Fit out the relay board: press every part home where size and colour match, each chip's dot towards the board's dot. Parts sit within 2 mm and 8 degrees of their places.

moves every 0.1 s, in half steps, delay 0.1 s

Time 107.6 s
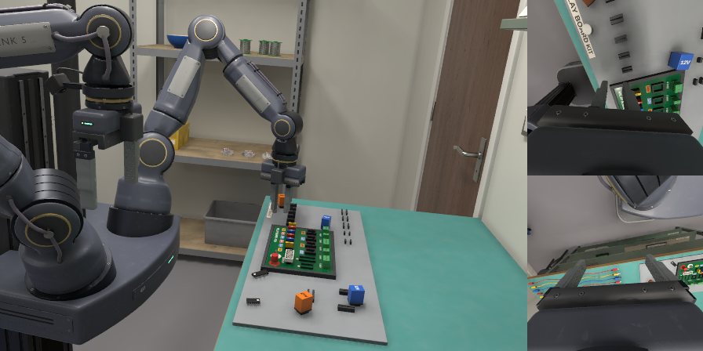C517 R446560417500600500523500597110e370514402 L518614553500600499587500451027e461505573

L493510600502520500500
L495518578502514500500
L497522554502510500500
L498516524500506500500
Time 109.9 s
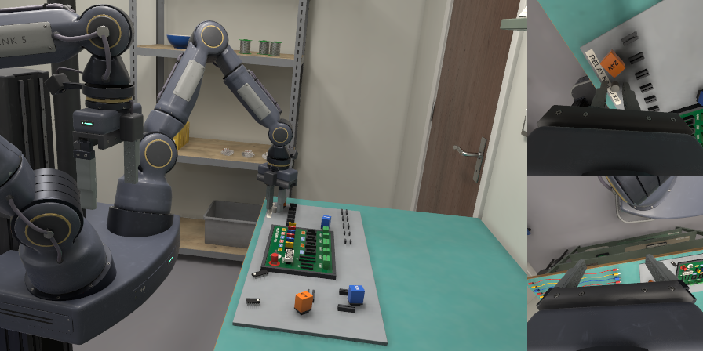C517 R446560417500600500523500597110e370514402 L517624573500600500579500439018e463509577

hold
L500496498
L500478496
L498460490500504498500
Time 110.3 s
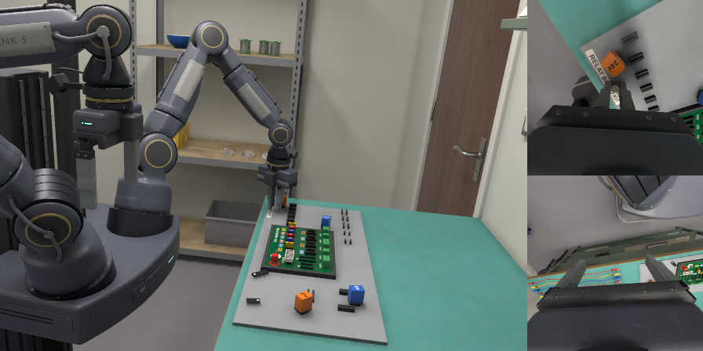C517 R446560417500600500523500597110e370514402 L517623572499600500579500439015e463508577

L498450466500512498500
L495454438500518500500
L497470412500526500500
L497488398500532500500
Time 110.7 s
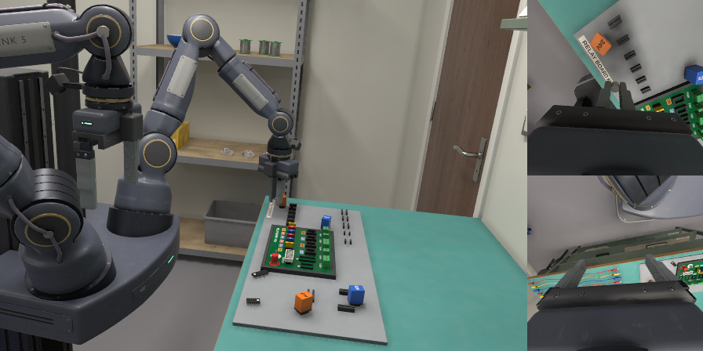C517 R446560417500600500523500597110e370514402 L517615564501600500573500432015e458505574

L495500390500534502500
L495500390500532500500
L495500388500532500500
L497500392498532500500
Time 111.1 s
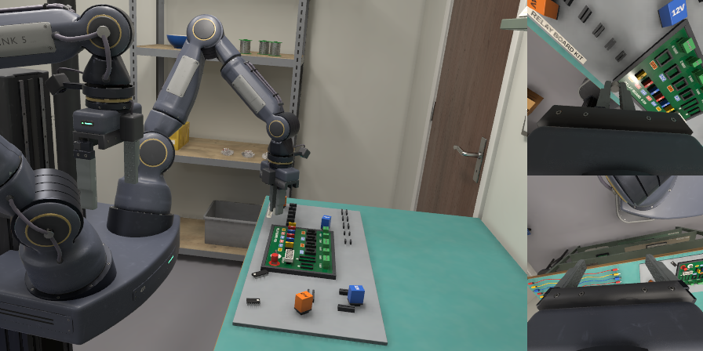C517 R446560417500600500523500597110e370514402 L516614541500600501555500417015e463505571

L495500390498534500500
L495498390498534500500
L495498388500534500500e560522467
L497500392500532500500
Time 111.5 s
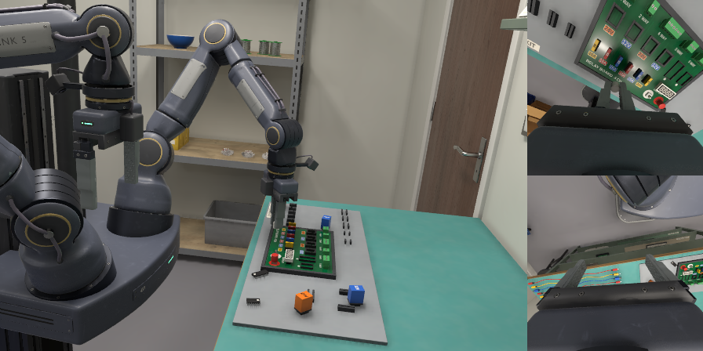C517 R446560417500600500523500597110e370514402 L515614515500600500530500405015e476509564

L497502406500528500500
L495504422498524500500
L496508454498516500500
L498510480
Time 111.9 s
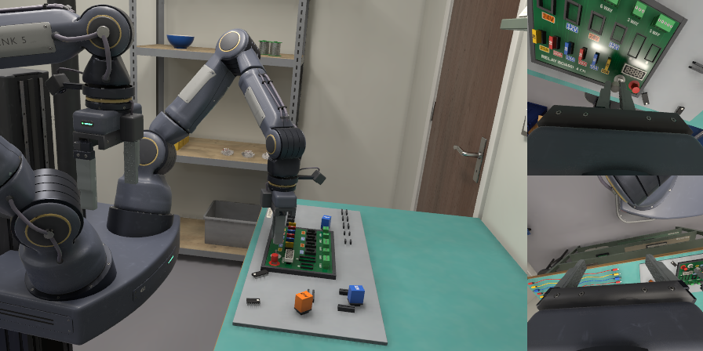C517 R446560417500600500523500597110e370514402 L515615499500600500514500401015e486513557

L500508496
hold
hold
hold
hold
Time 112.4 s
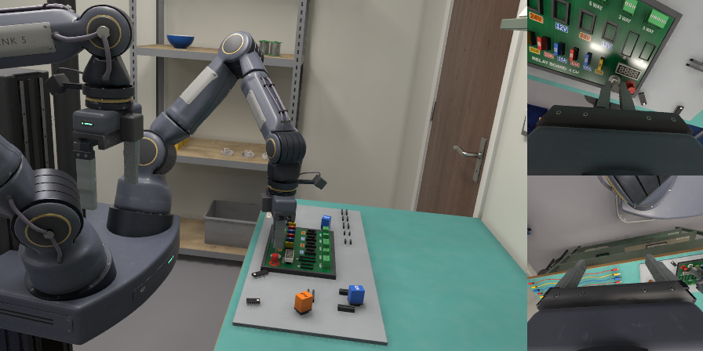C517 R446560417500600500523500597110e370514402 L515616498500600500513500401015e487514556

hold
L496498504
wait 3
L500506502
L500512502
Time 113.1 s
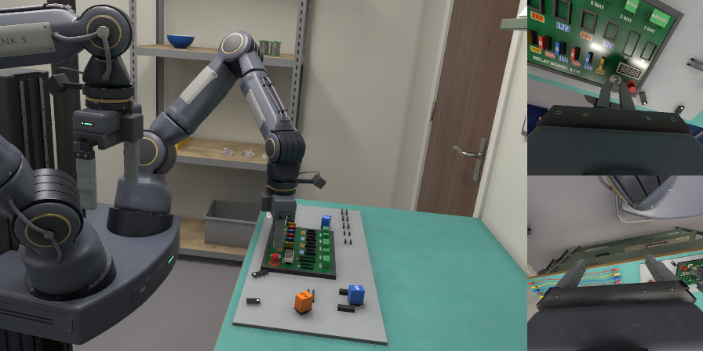C517 R446560417500600500523500597110e370514402 L515616498500600500513500401015e486514556

L498520500
L498524500
L498534500
L498548500500500500500
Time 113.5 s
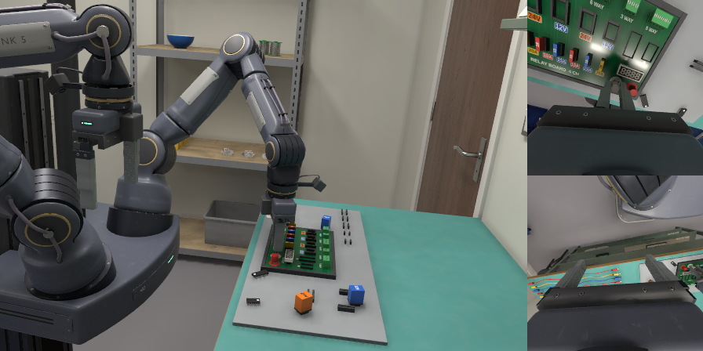C517 R446560417500600500523500597110e370513402 L515618498500600500513500401015e488515556

L496548500
L500526502
L500506502
L500492502
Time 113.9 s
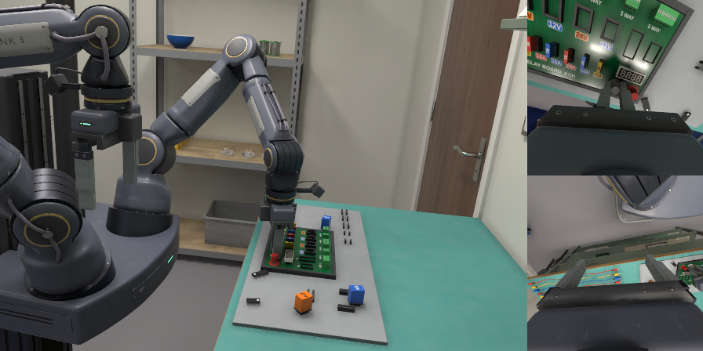C517 R446560417500600500523500597110e370514402 L515622498501600500513500401014e489516555

L500490502
hold
hold
L498496502
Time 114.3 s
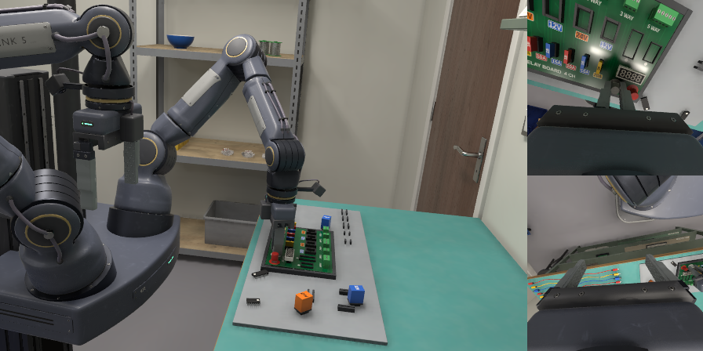C517 R446560417500600500523500597110e370514402 L515621498500600500513500401014e489516555

L498496502500500500510
hold
hold
hold
hold
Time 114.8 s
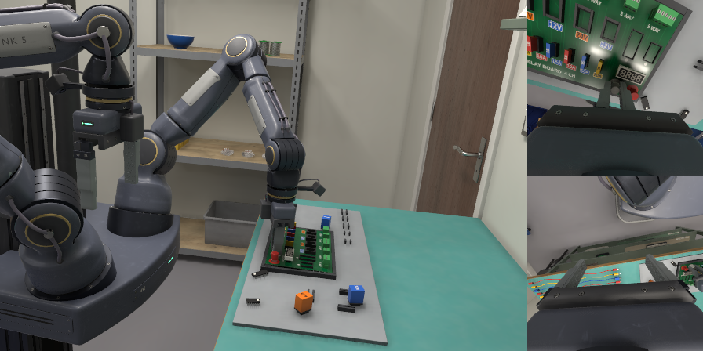C517 R446560417500600500523500597110e370514402 L515621498499600500513500401021e489515555

hold
L498498502
L498484502
L498468498500498498500
L490466484500490498500
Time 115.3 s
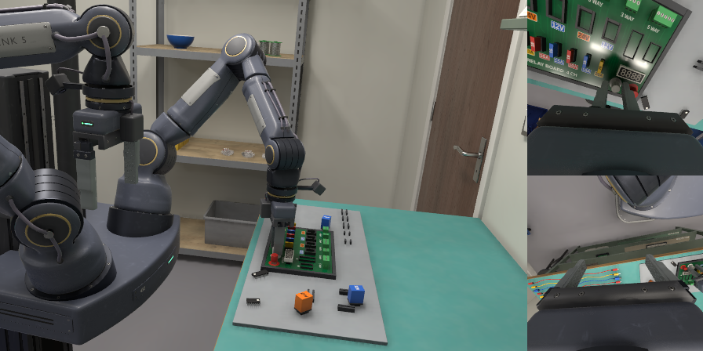C517 R446560417500600500523500597110e370514402 L515619498500600500513500401024e488515556

L480478464500478500500
L465496434500460500500
L457512416500446500500
L459526422500450500500
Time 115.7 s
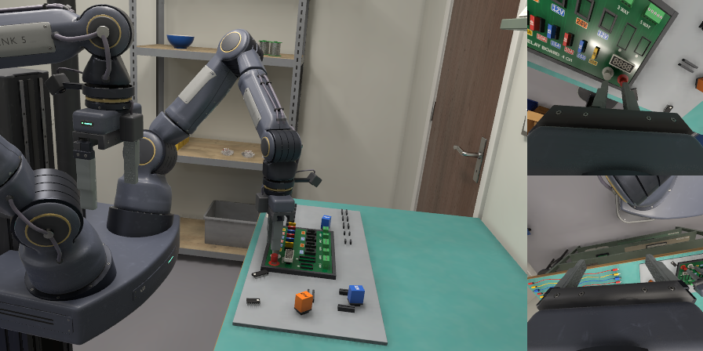C517 R446560417500600500523500597110e370514402 L512615491500600500528500404024e487513551

L474530448500466500500
L486520476498484500500
L494506494498494500500
L498500502
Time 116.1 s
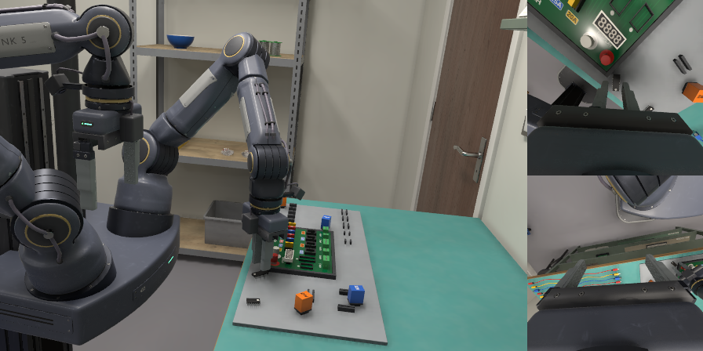C517 R446560417500600500523500597110e370514402 L506620479500600501552500415024e490514539

hold
L500500502
L498508500500498500500
L498518500500496500500
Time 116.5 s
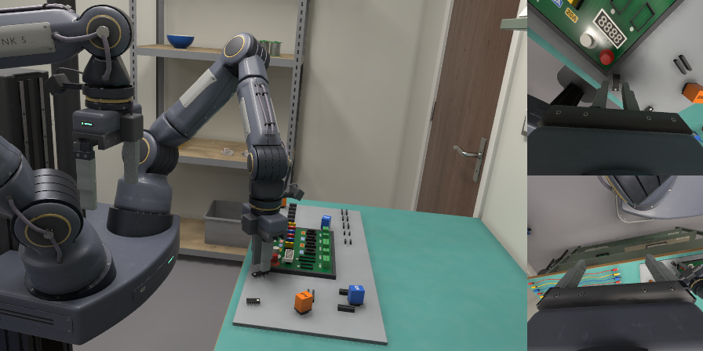C517 R446560417500600500523500597110e370514402 L506621479500600500554500416024e490515539

L498520500
L500516500
hold
hold
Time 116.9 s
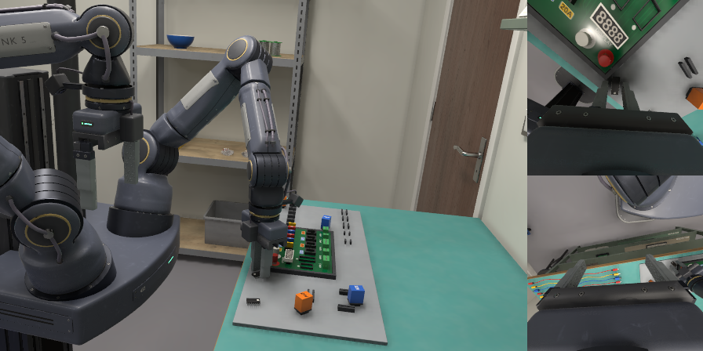C517 R446560417500600500523500597110e370514402 L506625478500600500555500416024e492516537

hold
L498498502500500500475
hold
hold
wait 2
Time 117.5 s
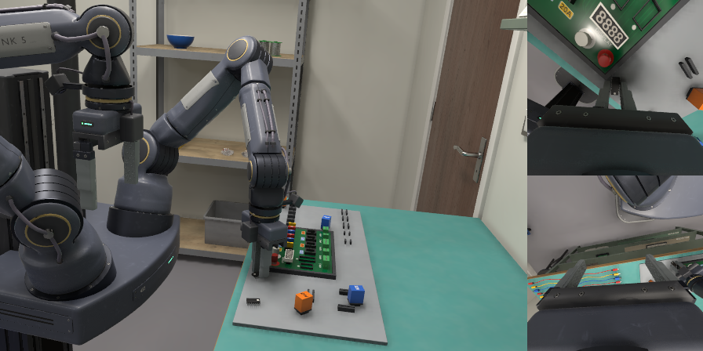C517 R446560417500600500523500597110e370514402 L506624478500600500555500416013e492516537

hold
L500488502
L502470504500502500500
L514454510500510500500
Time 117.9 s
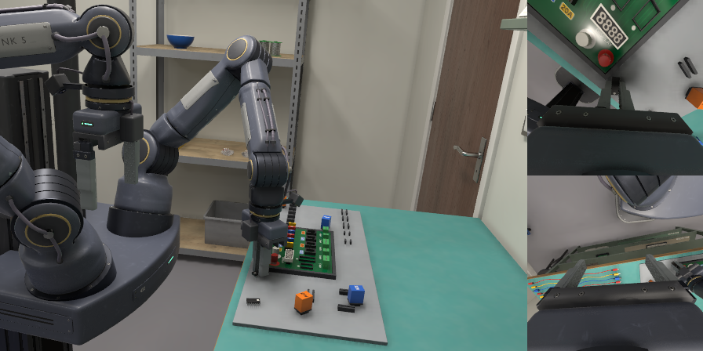C517 R446560417500600500523500597110e370514402 L506622478500600500554500416013e491515538

L530450522500524500500
L550460534500538500500
L564480543500548500500
L572494547500554500500
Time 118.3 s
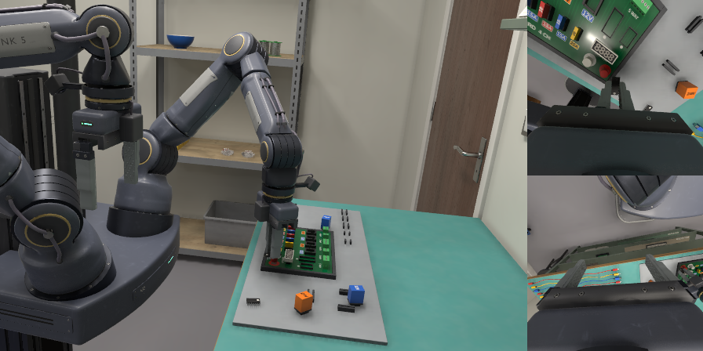C517 R446560417500600500523500597110e370514402 L516614485500600500532500405013e490515546

L574500547500556500500
L570504543500552498500
L558508537500546498500
L540516526500534500500
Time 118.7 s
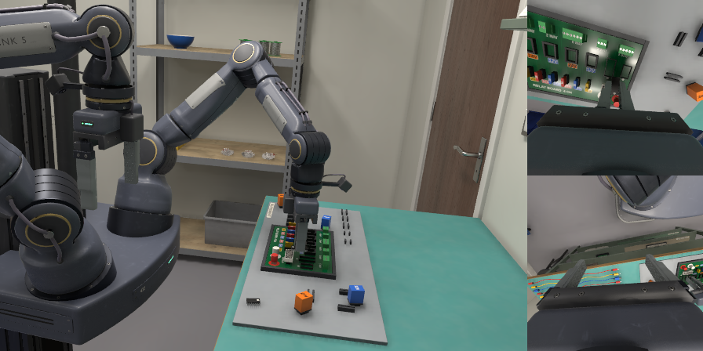C517 R446560417500600500523500597110e370514402 L530615494500600500495500400013e494520553

L522524514500518500500
L508522506
L500510502
hold
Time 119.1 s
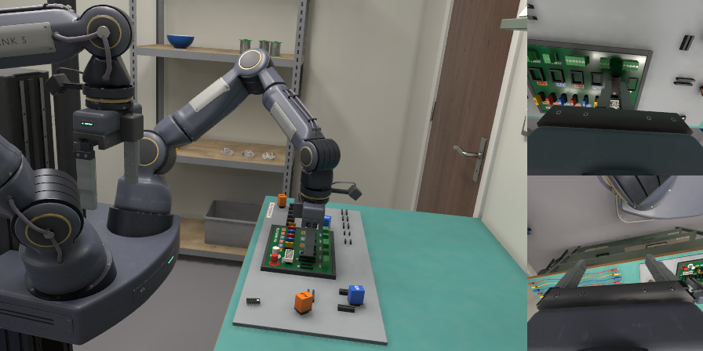C517 R446560417500600500523500597110e370514402 L534619495500600500487500401013e497523554

hold
hold
L498506500
L498512500
L496516500
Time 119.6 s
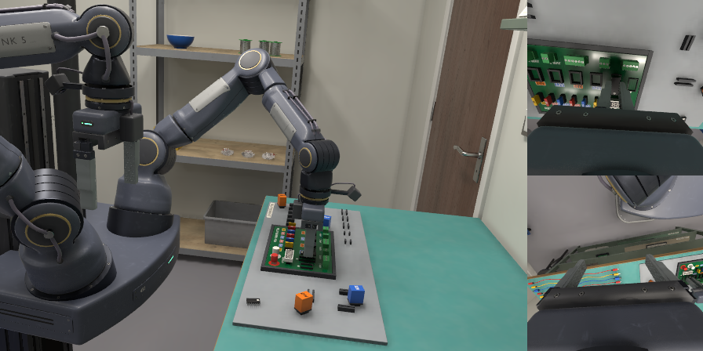C517 R446560417500600500523500597110e370514402 L533620495500600500487500401013e497524553

L498516502
L498522502
L498534502
L498536502
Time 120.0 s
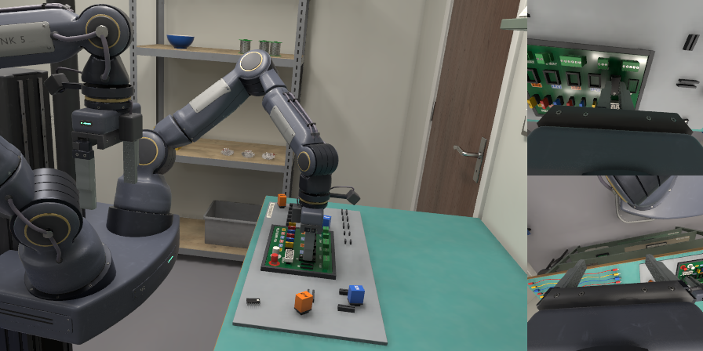C517 R446560417500600500523500597110e370514402 L533622495500600500487500401013e498524553

L498532502
L498516502
L498502502
L498500502
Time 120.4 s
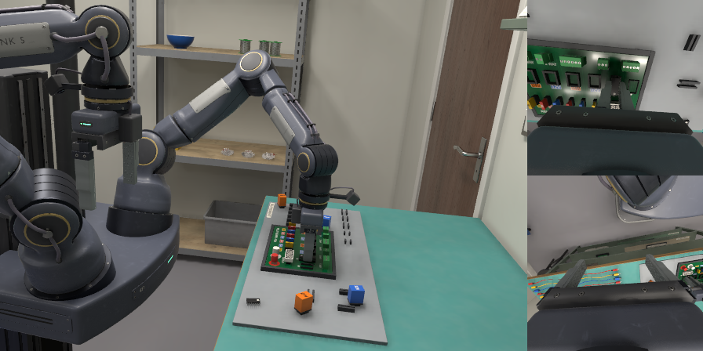C517 R446560417500600500523500597110e370514402 L533622495500600500487500401013e498524553

hold
L498500502500502500500
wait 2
L498500502500500500510
L498500502500500500508
hold
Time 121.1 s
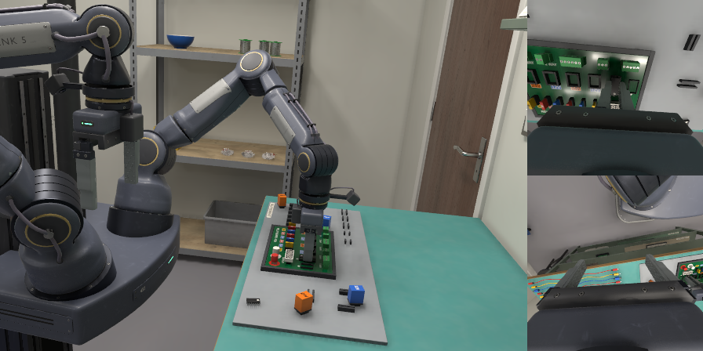C517 R446560417500600500523500597110e370514402 L533622495501600500487500401013e498524553

hold
hold
hold
L498496500
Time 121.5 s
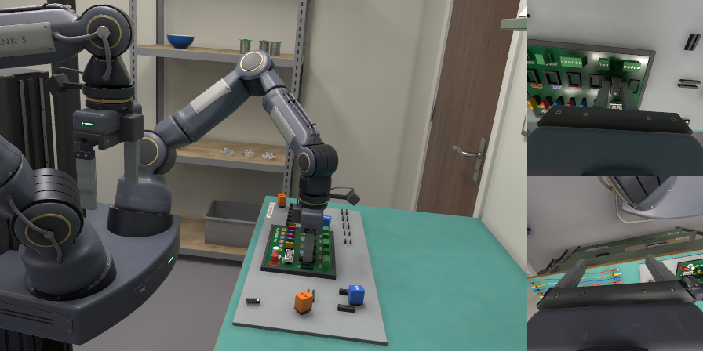C517 R446560417500600500523500597110e370514402 L533622495500600500487500401020e498524553

L496480498
L492462494
L480458476500496500500
L466468454500492500500
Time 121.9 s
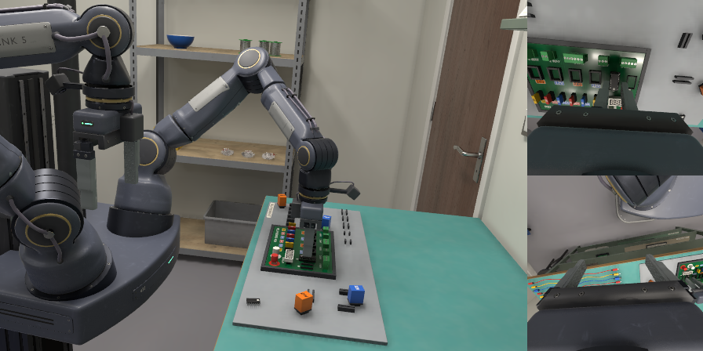C517 R446560417500600500523500597110e370514402 L532616493500600500488500401021e495522553

L451482434500490500500
L443494425500490500500
L437498419500488500500
L437498419500488500500
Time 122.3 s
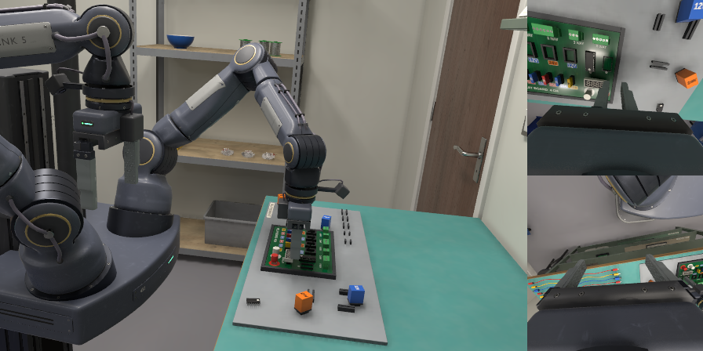C517 R446560417500600500523500597110e370514402 L523614480500600500494500400021e495520546

L439500419500488500500
L441502419498488500500e503506438
L439508421498488500500e503510436
L443514427500488500500
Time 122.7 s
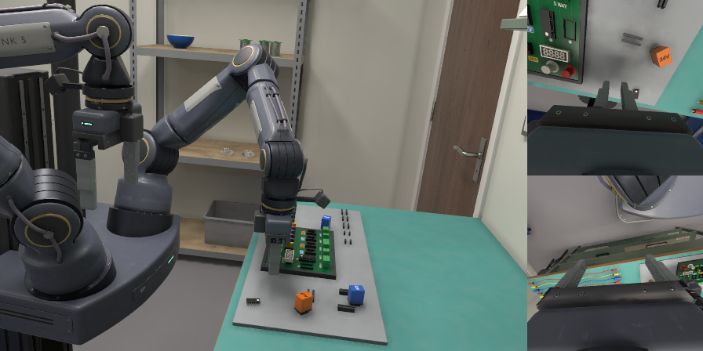C517 R446560417500600500523500597110e370513402 L509615461500600500504500400021e496521530

L455524440500492500500
L470530462498494500500
L484522484
hold
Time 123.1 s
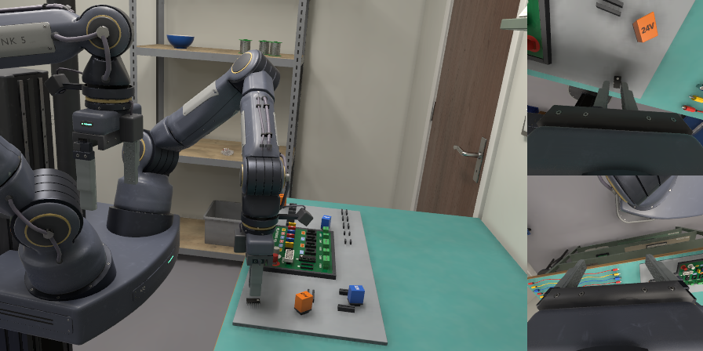C517 R446560417500600500523500597110e370514402 L502620452500600500509500400021e496523520

hold
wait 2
L498500502500500500504
hold
hold
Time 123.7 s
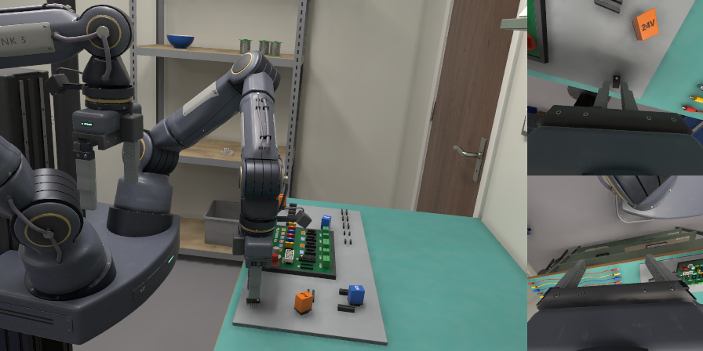C517 R446560417500600500523500597110e370514402 L502620452500600500509500400021e496523520

hold
L500504500500502500500
L500512500500504500500
L500518500
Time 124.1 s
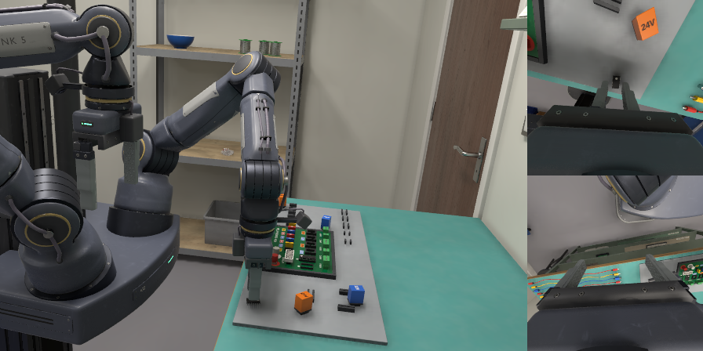C517 R446560417500600500523500597110e370514402 L502621451500600500508500400025e496524520

L500518500
L500512502
hold
hold
